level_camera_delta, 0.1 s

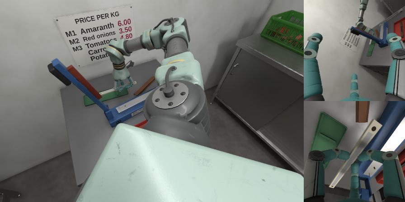R -160 584 575, 0 100 -1, 42 -1 -91, 18, tips 0 -19 132, 13 9 131, -13 9 131. L -427 250 8, 39 7 92, 83 41 -38, 142, tips 0 82 147, 71 -41 147, -71 -41 147. Base. Head -73 51. Camera 694, 0 77 63, 100 0 0

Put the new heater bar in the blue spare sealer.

R569482479498488499485t500506498i500495499m500494498 L500500500 B500500500
